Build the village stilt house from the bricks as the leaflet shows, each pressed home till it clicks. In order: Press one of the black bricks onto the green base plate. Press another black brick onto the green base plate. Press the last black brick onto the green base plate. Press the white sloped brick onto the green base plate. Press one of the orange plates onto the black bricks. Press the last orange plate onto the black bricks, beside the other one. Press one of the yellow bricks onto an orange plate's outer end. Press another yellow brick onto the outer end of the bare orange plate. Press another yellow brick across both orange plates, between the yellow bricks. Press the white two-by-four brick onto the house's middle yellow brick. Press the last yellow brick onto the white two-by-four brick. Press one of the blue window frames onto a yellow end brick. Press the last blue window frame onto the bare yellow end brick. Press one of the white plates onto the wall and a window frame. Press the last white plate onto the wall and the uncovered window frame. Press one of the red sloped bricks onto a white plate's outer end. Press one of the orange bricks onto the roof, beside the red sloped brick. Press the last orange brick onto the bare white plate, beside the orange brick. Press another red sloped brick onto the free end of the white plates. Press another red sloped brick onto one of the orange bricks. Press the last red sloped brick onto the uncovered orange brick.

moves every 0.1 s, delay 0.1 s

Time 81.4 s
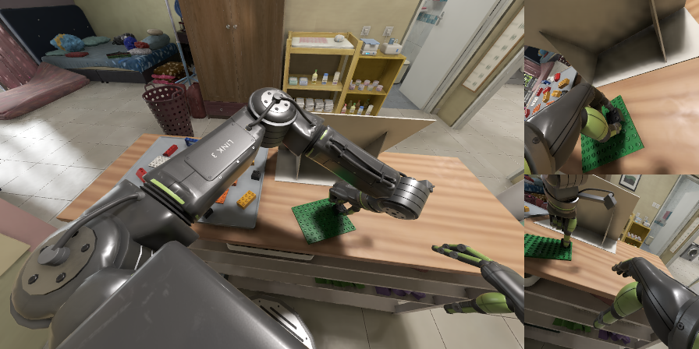C547 R602607274476591535524471593096t515488623i521606624m504606625r487607622l472604602e602593163 L561615324500600500530500405014t514474624i515434625m506455563r490457556l478458551e503542327 E533547

L496499500
hold
hold
hold
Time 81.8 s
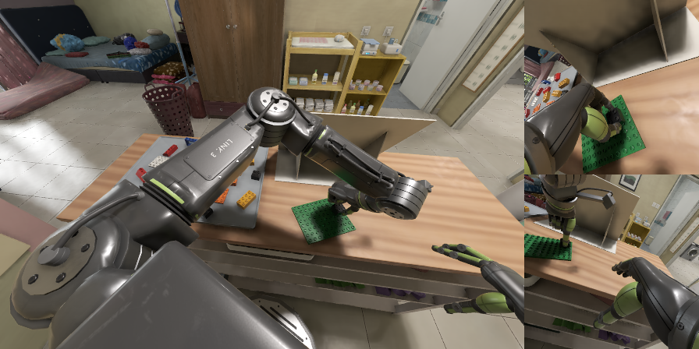C547 R602607274476591535524471593096t515488623i521606624m504606625r487607622l472604602e602593163 L561616324500600500531500405014t514474624i515434625m506455563r490457556l478458551e502542328 E533547

L497501498500502500500
L496504496500503500500
L496504497
L498503499
L499503499
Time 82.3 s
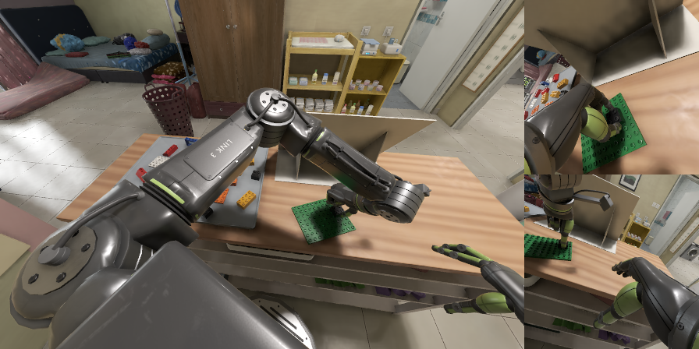C547 R602607274476591535524471593096t515488623i521606624m504606625r487607622l472604602e602593163 L560617323500600500528500404014t514474624i515434625m506455563r490457556l478458551e502543328 E533547

L499503499
L499502500
hold
hold
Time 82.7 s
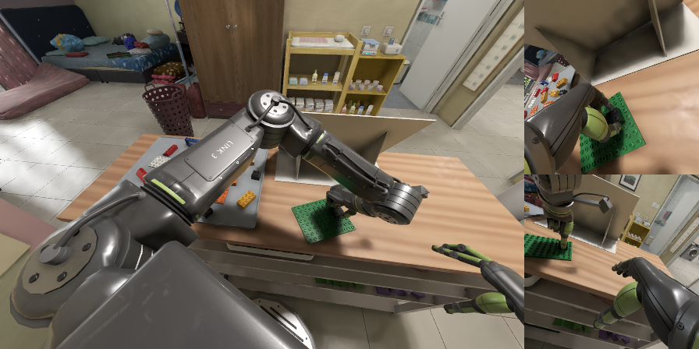C547 R602607274476591535524471593096t515488623i521606624m504606625r487607622l472604602e602593163 L560618323500600500528500404014t514474624i515434625m506455563r490457556l478458551e502543328 E533547

L498504500499501500500
L498507500
L498509500
L498510500
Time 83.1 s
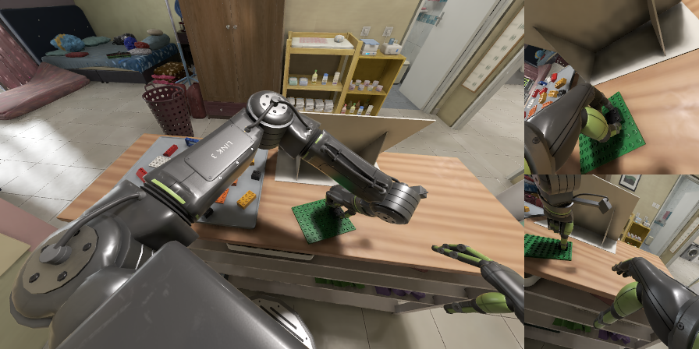C546 R602607274476591535524471593096t515488623i521606624m504606625r487607622l472604602e602593163 L560619323500600500527500404014t514473624i515434625m506455563r490457556l478458551e502544329 E533547

hold
L498508500499500501500
hold
hold
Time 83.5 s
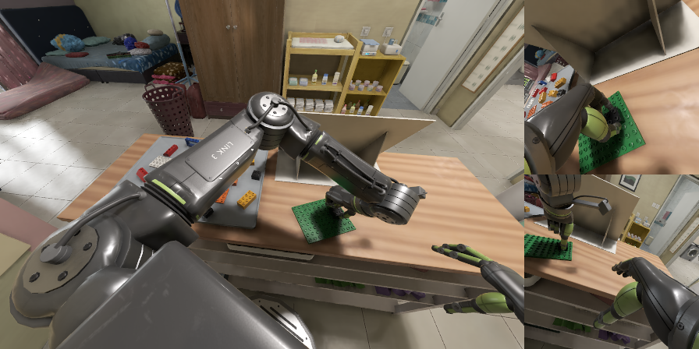C546 R602607274476591535524471593096t515488623i521606624m504606625r487607622l472604602e602593163 L560619323500600500528500404014t514473624i515434625m506455563r490457556l478458551e502544329 E533547

L498503500500500500500t502484496i503516496
L499500500t500501500i500501500
L499499500t500502500i500498500
L499498500t500504500i500496500
L499493500t500508500i500491500m500501503r500501502l500501501
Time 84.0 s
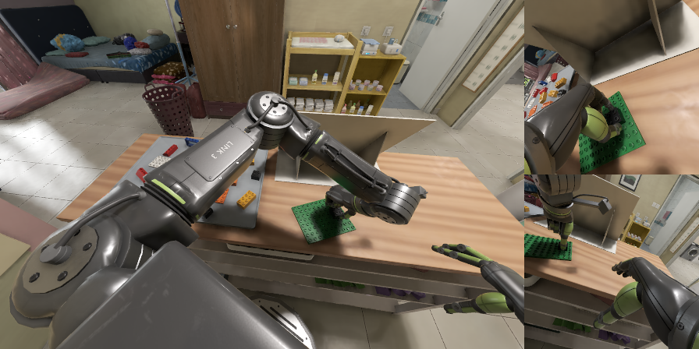C547 R602607274476591534524471593096t515488623i521606624m504606625r487607622l472604602e602593163 L560619323500600500528500404018t514476624i515431626m506455563r490457556l478458551e502544328 E533547

L497487500t500508500m500501507r500504504l501502505e498489500
L487483500t500504500i500496500m500502507r500501505l500501504
L475483501500501500500m500500506r500501503l501502504
L460486504500502500500t501499500m500500505r500499504l501501504
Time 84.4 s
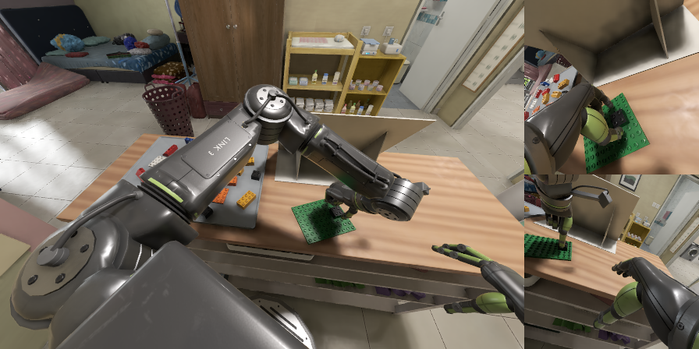C547 R601607274476591535524471593096t515488623i521606624m504606625r487607622l472604602e602593163 L556614323500600500527500404028t514483624i515424626m506457570r490459560l478460555e497539331 E533547

L449490506500503500500l501501504
L442492511500505500500r500499503e448486519
L439493516500507500500r500500502e440486516
L440493522500508500500l500500501e431491513
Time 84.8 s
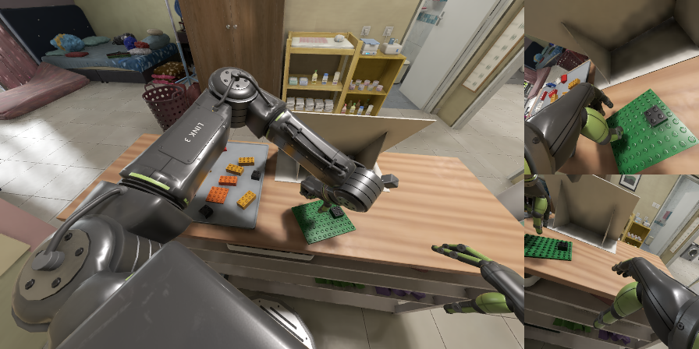C547 R602607274476591535524471593096t515488623i521606624m504606625r487607622l472604602e602593163 L534610327500600500521500402027t515482624i515424626m506457574r490458564l479461559e474533339 E533547

L442494527500510501500r500501501e425495507
L447496534500513501500r500501501e420497499
L451497540500514501500
L457498544500515500500
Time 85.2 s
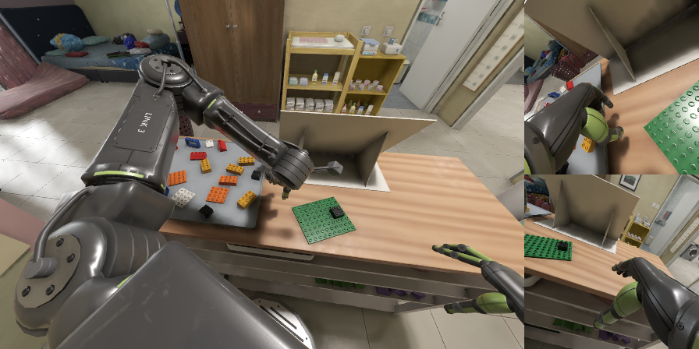C547 R602607274476591535524471593096t515488623i521606624m504606625r487607622l472604602e602593163 L511608340500600500504500400027t515482624i515424626m506457574r490459566l479461560e440532339 E533547

L465500546500516500500
L473502543501515500500e450521481
L481503536501512500500
L488506526501508501500
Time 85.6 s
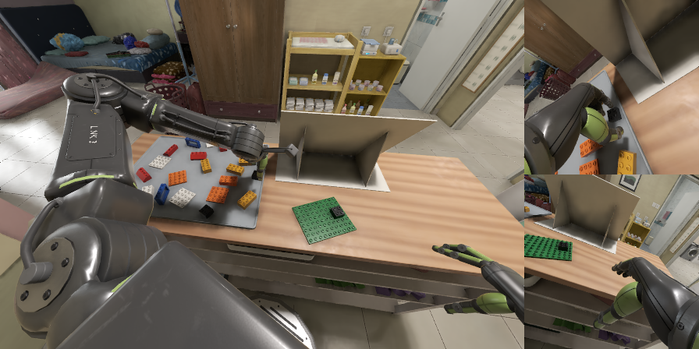C547 R602607274476591535524471593096t515488623i521606624m504606625r487607622l472604602e603593163 L497609358500600500482500402027t515482624i515424626m506457574r490460566l479461560e417540331 E533547

L494507516501505501500
L498504507500503500500
L499500502
hold
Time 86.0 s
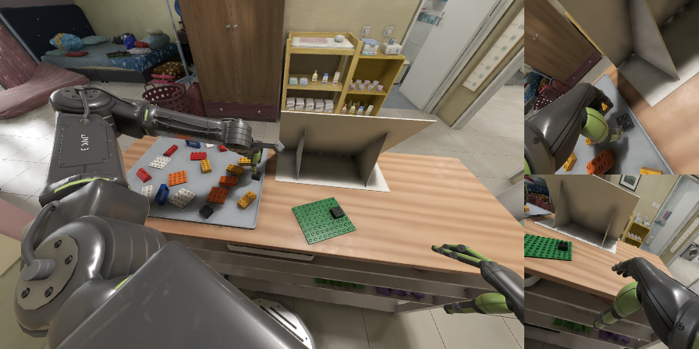C547 R602607274476591534524471593096t515488623i521606624m504606625r487607622l472604602e602593163 L494611364500600500475499403027t515482624i515424626m506457574r490460566l479461560e414542329 E533547

hold
hold
hold
L501500499
L502500499
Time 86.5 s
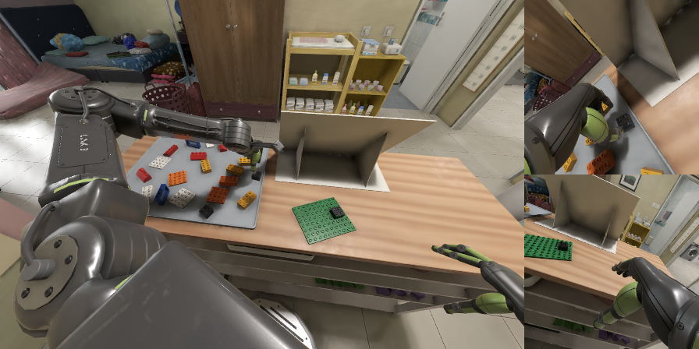C547 R602607274476591535524471593096t515488623i521606624m504606625r487607622l472604602e602593163 L495611365500600500475500403027t515482624i515424626m506457574r490460566l479461560e415542330 E533547

hold
hold
hold
L498502495500501500500
L497506491500503500500
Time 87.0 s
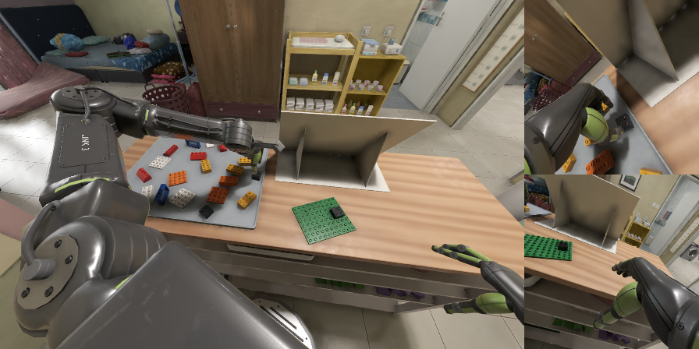C547 R602607274476591535524471593096t515488623i521606624m504606625r487607622l472604602e602593163 L495611364500600500475500403027t515482624i515424626m506457574r490460566l479461560e415542330 E533547

L498513493
L499518497
L500515500
L500509500e501508501
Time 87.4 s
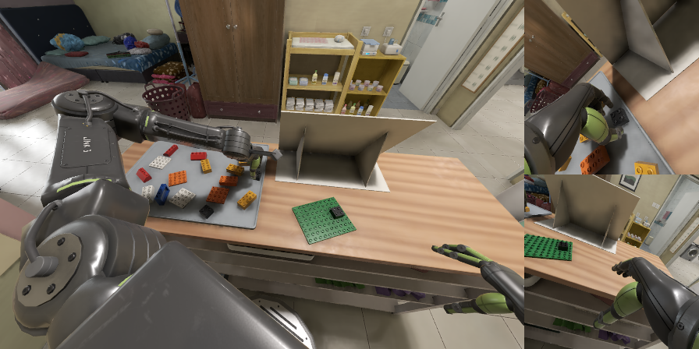C547 R602607274476591535524471593096t515488623i521606624m504606625r487607622l472604602e602593163 L494617362500600500472499404027t515482624i515424626m506457574r490460566l479461560e415544330 E533547

hold
L500500500
hold
hold
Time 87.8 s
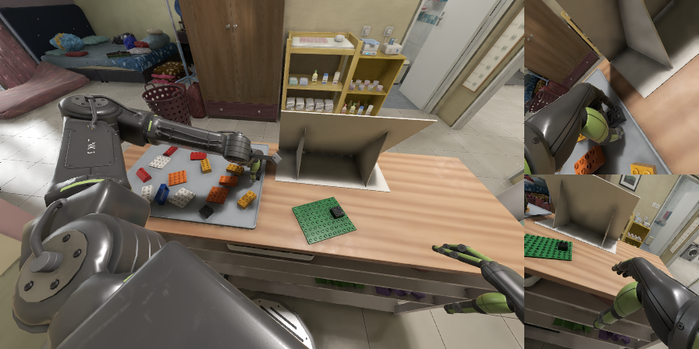C547 R602606274476591535524471593096t515488623i521606624m504606625r487607622l472604602e602593163 L494619362500600500472500404027t515482624i515424626m506457574r490460566l479461560e415545330 E533547

L500501500t500494500i500507500
L499501500501499500500t500488500i501513500
L499501500t500489500i501513500
Lt500491500i500507500
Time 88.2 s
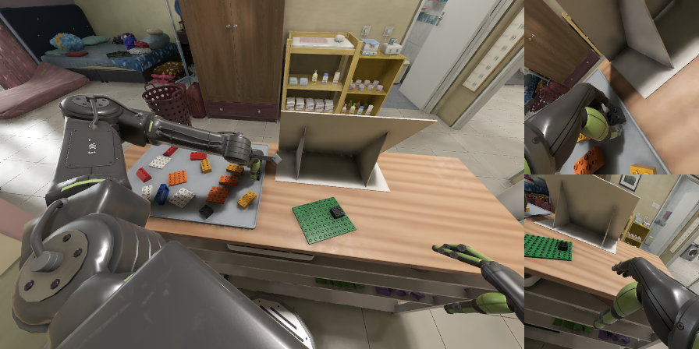C547 R602607274476591535524471593096t515488623i521606624m504606625r487607622l472604602e602593163 L494619362500600501473501404016t515475625i515432626m506457574r490460566l479461560e415546330 E533547

Lt501495499i501508498
L500499500t502484495i503519493m500500498r500500498l501499498
L500496500t503474490i505529488m500500497r500500497
L500491498t502472490i504527489m500500497r500500497l501500497
L503486493500497500500t503470489i504527489m500500497r500500497l500500497
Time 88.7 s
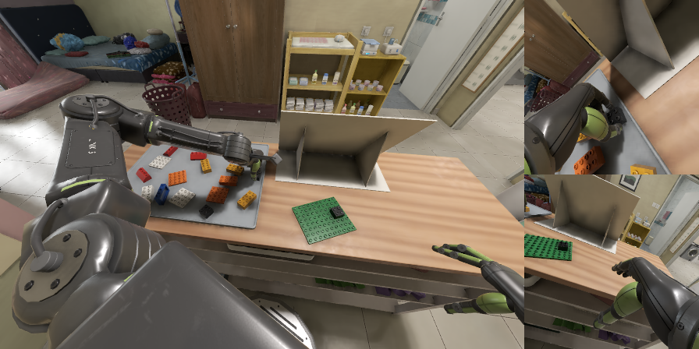C547 R602607274476591534524471593096t515488623i521606624m504606625r487607622l472604602e602593163 L494618362500600500473500404014t515475624i517435625m507456571r490460564l479461558e414545330 E533547

L508483486500494500500t503470489i504528488m500500497r500500497
L517485473500489500500m500500497r500500497l500500498
L524488463500484500500m500500497r500500497l501499498
L532492457499482500500e561489523
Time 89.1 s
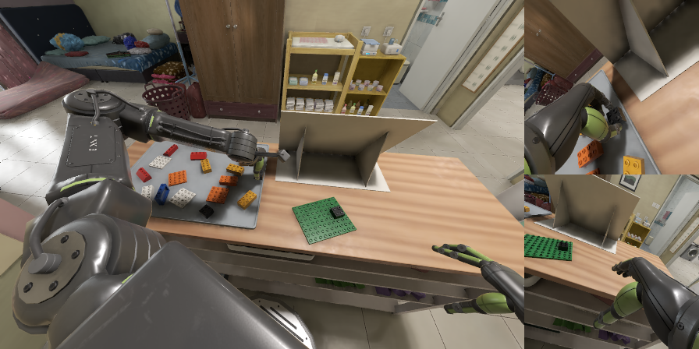C547 R602606274476591535524471593096t515488623i521606624m504606625r487607622l472604602e603593163 L499612354500600501486501401014t515475624i515435625m507456568r490460560l479461555e424542335 E533547

L539495455499482500500t503470489m500500497r500499497l500499498e575489522
L545496456500483500500e585494516
L547497459500485500500e584499507
L550500463499487500500m500499498r499499499l500499499e582500497
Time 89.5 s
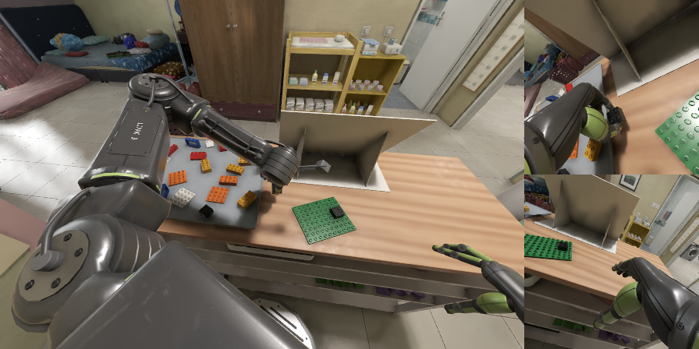C547 R602607274476591534524471593096t515488623i521606624m504606625r487607622l472604602e602593163 L517610335500600501511501401014t515475624i515435625m507456565r490459557l479459552e458540342 E533547

L551501467499489500500e577494488
L550502473500492499500e566495483
L545505479500495499500r500498499e557493478
L536509485499497500500e541497482
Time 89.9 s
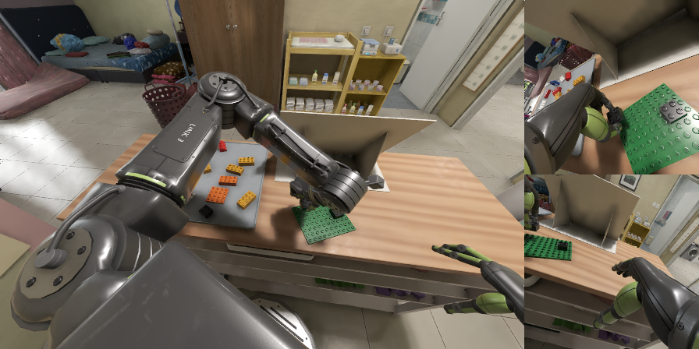C547 R602607274476591534524471593096t515488623i521606624m504606625r487607622l472604602e602593163 L538611322500600500526500404014t515475624i515435625m507455563r490458556l478458552e488537335 E533547

L526510491e528505487
L513511495500499499500e516510493
L503509499e507506497
L499505500e501503500
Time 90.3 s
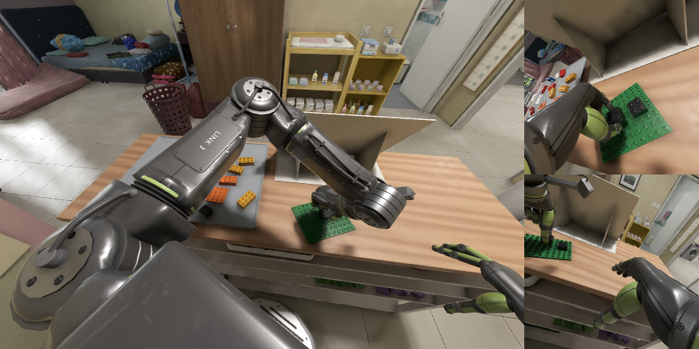C547 R601607274476591534524471593096t515488623i521606624m504606625r487607622l472604602e602593163 L548616319500600500529500404014t515475624i515435625m507455563r490457556l478458551e496540332 E533547

hold
hold
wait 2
L498499500
L497499500
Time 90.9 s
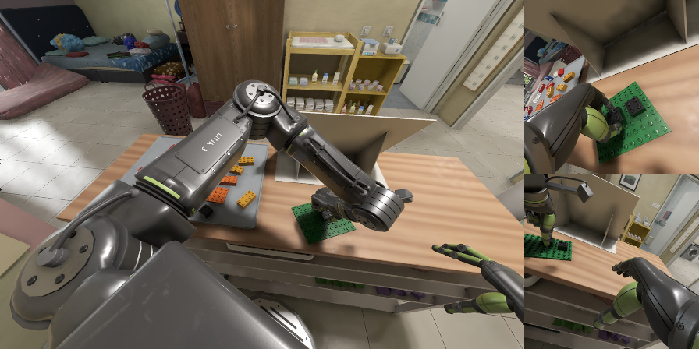C547 R602607274476591535524471593096t515488623i521606624m504606625r487607622l472604602e602593163 L548616319500600500529500404014t515475624i515435625m507455563r490457556l478458551e496540332 E533547

hold
hold
hold
L498500501
L497502502
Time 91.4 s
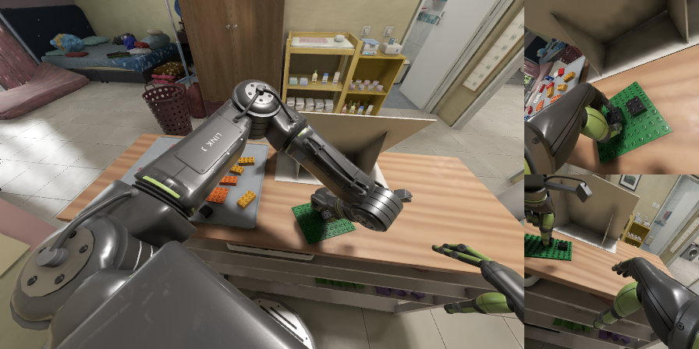C547 R602607274476591535524471593096t515488623i521606624m504606625r487607622l472604602e602593163 L548617319500600500529500404014t515475624i515435625m507455563r490457556l478458551e495540332 E533547

L497503502
L498503501
L499503500
L499503499
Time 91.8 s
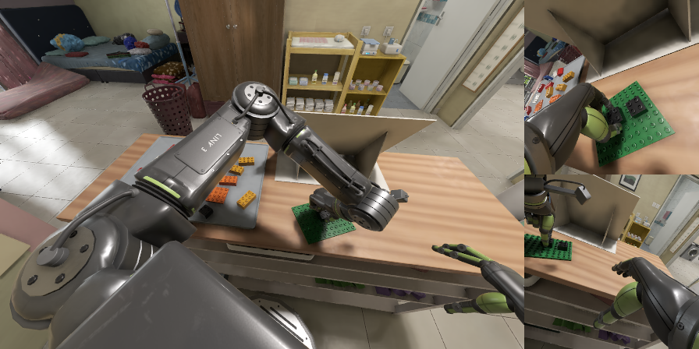C547 R602607274476591535524471593096t515488623i521606624m504606625r487607622l472604602e602593163 L547618320500600500529500404014t515475624i515435625m507455563r490457556l478458551e495541332 E533547

hold
hold
L499498500
L499495501
L499494501
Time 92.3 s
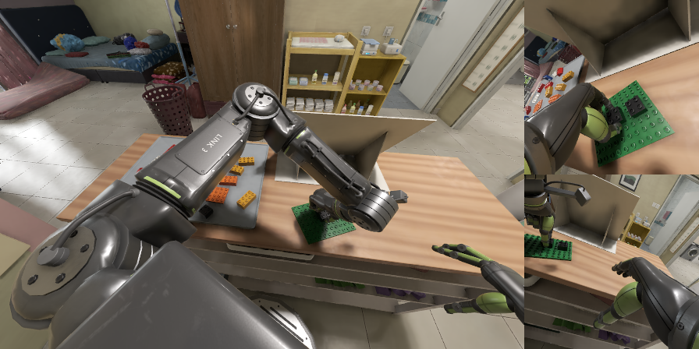C547 R602607274476591535524471593096t515488623i521606624m504606625r487607622l472604602e602593163 L547618320500600500529500404014t515474624i515434625m507455563r490457556l478458551e495541332 E533547

hold
hold
hold
L499501499500499500500
L499503498
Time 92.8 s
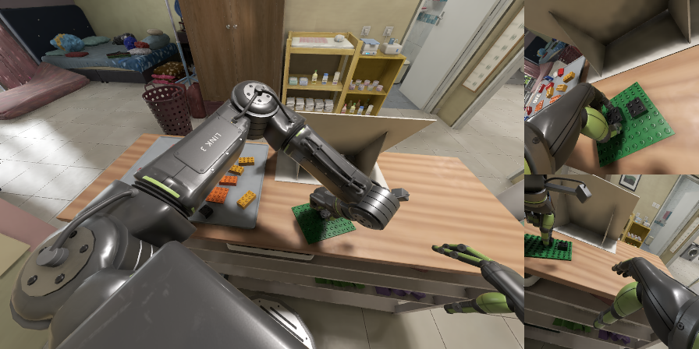C547 R602607274476591535524471593096t515488623i521606624m504606625r487607622l472604602e602593163 L547617320500600500529500404014t515474624i515434625m507455563r490457556l478458551e495541332 E533547

L498504498
L498504499
hold
hold
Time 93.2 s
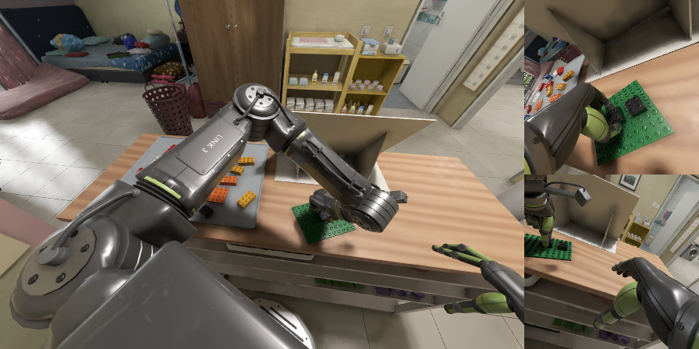C547 R602607274476591535524471593096t515488623i521606624m504606625r487607622l472604602e602593163 L547619319500600500530500405014t515474624i515434625m507455563r490457556l478458551e495542332 E533547

L499504500
L499507500
L498508500499500501500
L498509500
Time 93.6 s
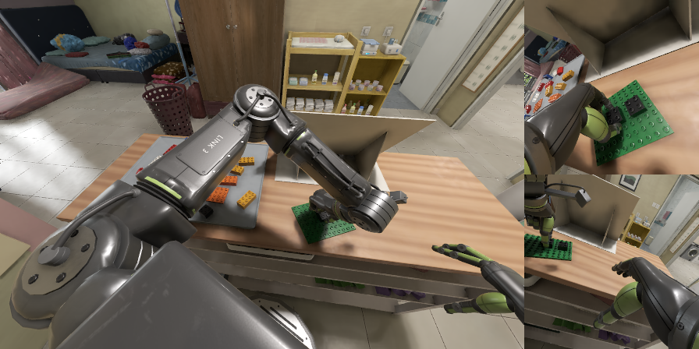C546 R602607274476591535524471593096t515488623i521606624m504606625r487607622l472604602e602593163 L547620320500600500530500405014t515474624i515434625m507455563r490457556l478458551e496543332 E533547

hold
hold
L498503500t503477493i503522492
L499499500500500500500t501492498i501508498
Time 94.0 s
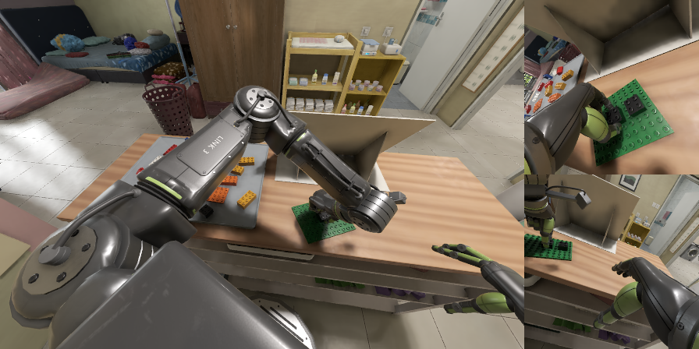C546 R602607274476591535524471593096t515488623i521606624m504606625r487607622l472604602e602593163 L547620320500600500530500405014t515474624i515434625m507455563r490457556l478458551e495543333 E533547

L499499500t500501500i500499500
L498497500t500503500i501497500
L498492500t500504500i500495500
L498487501t500507500i500491500m500501505r500502503l500501502
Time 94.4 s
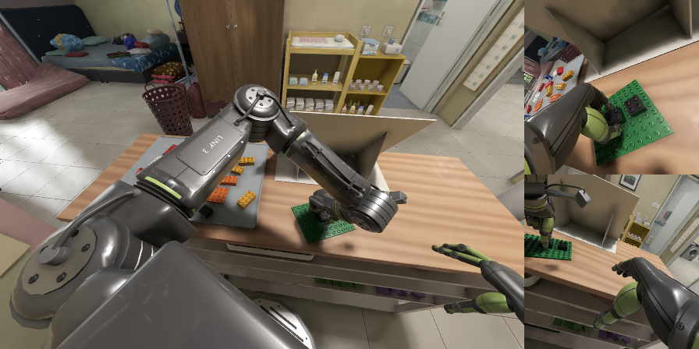C547 R602607274476591535524471593096t515488623i521606624m504606625r487607622l472604602e602593163 L547618319500600500530500405020t515478624i515431625m507455563r490457556l478458551e495542332 E533547

L495483503500505500500t500505500i500493500m500502507r500504505l501502505e491486503
L491482506500512500500m500501508r500501505l500501504e484482505
L485485511500519500500m500500506r500500503e470483511
L480490515500525500500r500500502l500500502e459486514
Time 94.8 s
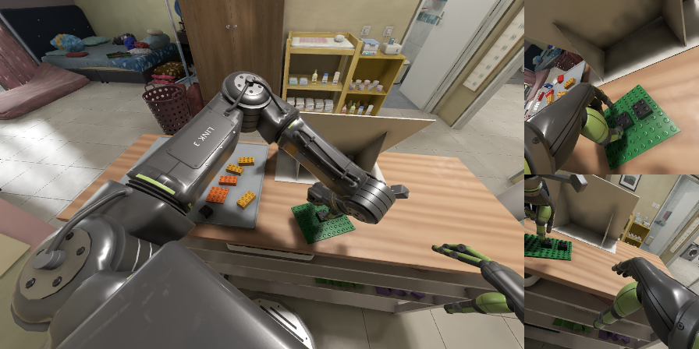C547 R602607274476591535524471593096t515488623i521606624m504606625r487607622l472604602e602593163 L543612322499600500513500401027t515483624i515424625m507457572r490459561l478460556e487535335 E533547

L476492517500529500500m499499502r500500502e450487514
L475494517500532500500t500499500r500500502e443489512
L473495516500533500500m500500501r500500502l500500502e437492508
L472495515500532500500r500500502
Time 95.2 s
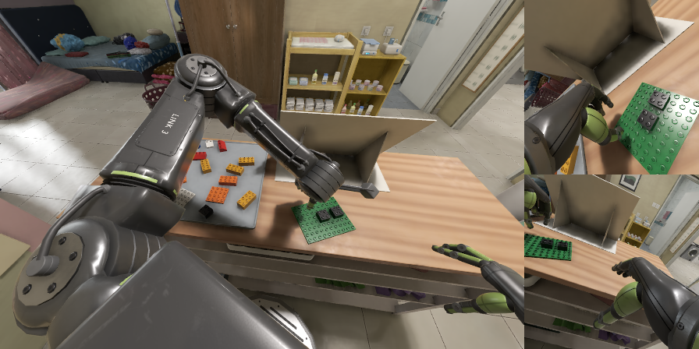C547 R602607274476591535524471593096t515488623i521606624m504606625r487607622l472604602e602593163 L533609330499600500467500406027t515482624i515424625m506456574r490459564l478460558e463531340 E533547

L471495514500532500500r500500502
L470496514501532500500
L469497513500533500500l501501501
L468498511500533501500e434513481
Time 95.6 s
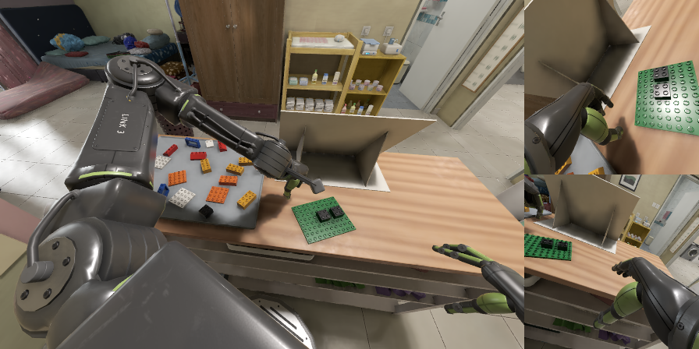C547 R602606274476591535524471593096t515488623i521606624m504606625r487607622l472604602e602593163 L521608335499600500427499432027t515482624i515424625m506457574r490459565l478460559e433533337 E533547

L468497509500530500500
L470498507500528500500
L471498506501526500500
L471498504501525500500
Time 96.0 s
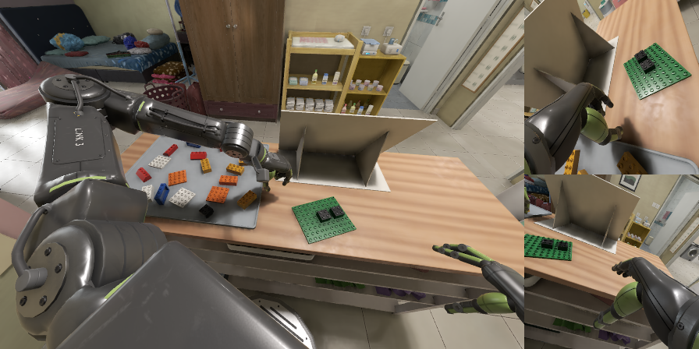C547 R602606274476591535524471593096t515488623i521606624m504606625r487607622l472604602e603593163 L508607339500600500405500468027t515482624i515424625m506457574r490459566l479461560e412538327 E533547

L470499503500525501500e470521481
L465500500500527501500e473526480
L459500498500529501500e474522478
L452500493500531500500
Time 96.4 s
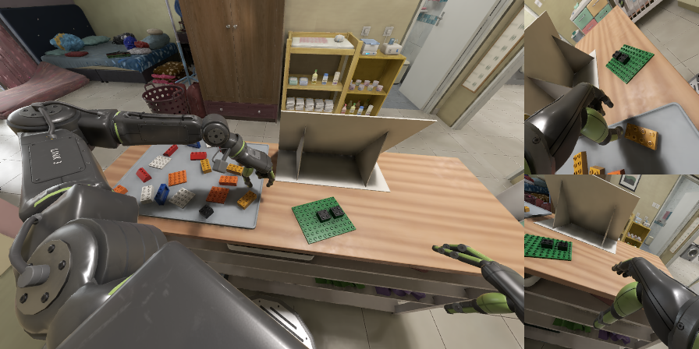C547 R602606274476591535524471593096t515488623i521606624m504606625r487607622l472604602e603593163 L493607339500600500400500507027t515482624i515424625m506457574r490459566l479461560e399547318 E533547

L446500486500531500500
L443501480500528501500
L445503476500523501500
L453505475500518501500
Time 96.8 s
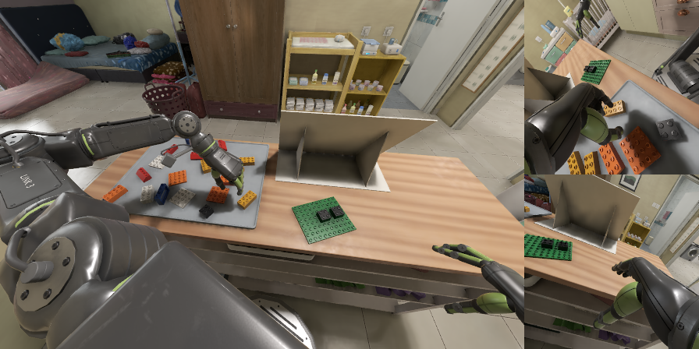C547 R602606274476591535524471593096t515488623i521606624m504606625r487607622l472604602e603593163 L469607331501600500411501545027t515482624i515424625m506457574r490459566l479461560e388555302 E533547

L462506477500512502500
L473506482500507502500
L482507488500504501500
L490505493499503501500e497507490
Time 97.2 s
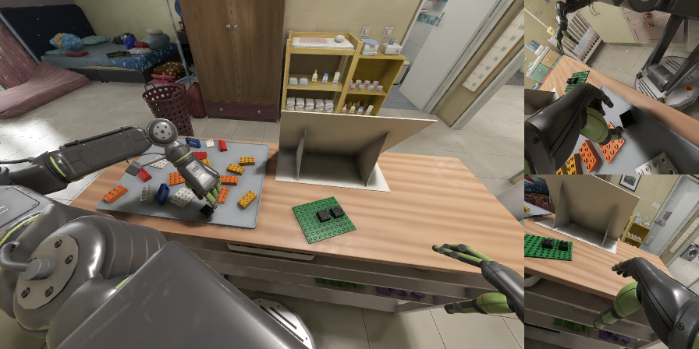C547 R602606274476591535524471593096t515488623i521606624m504606625r487607622l472604602e603593163 L456610324501600501417500556027t515482624i515424625m506457574r490459566l479461560e383559291 E533547

Le499504497
L501500501500500501500
hold
hold
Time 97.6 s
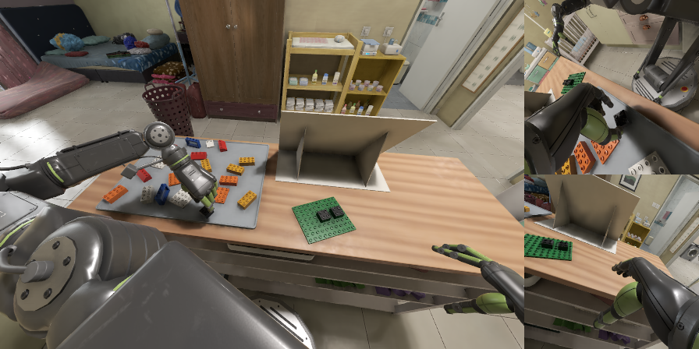C547 R602607274476591535524471593096t515488623i521606624m504606625r487607622l472604602e603593163 L455611323500600500418500557027t515482624i515424625m506457574r490459566l479461560e383561290 E533547

hold
hold
L502500500
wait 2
L500500501
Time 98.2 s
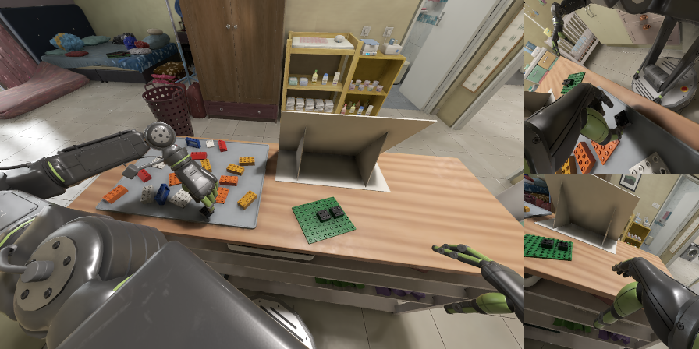C547 R602606274476591535524471593096t515488623i521606624m504606625r487607622l472604602e603593163 L456611323500600500418500557027t515482624i515424625m506457574r490459566l479461560e383560290 E533547

L499503501500501500500
L498507500500503500500
L499512500
L500515501
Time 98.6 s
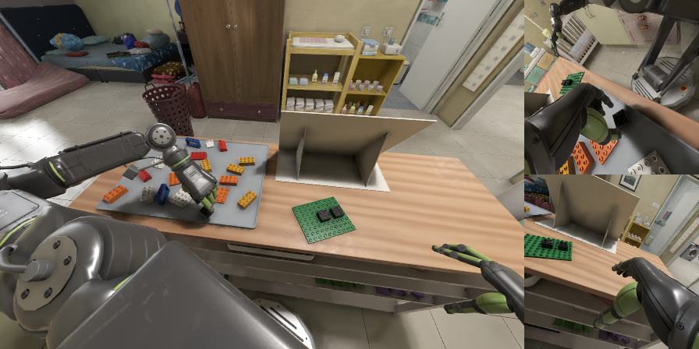C547 R602606274476591535524471593096t515488623i521606624m504606625r487607622l472604602e603593163 L455613323500600500419500559027t515482624i515424625m506457574r490459566l479461560e383560291 E533547

L501512501
L501507500
L500503500
hold
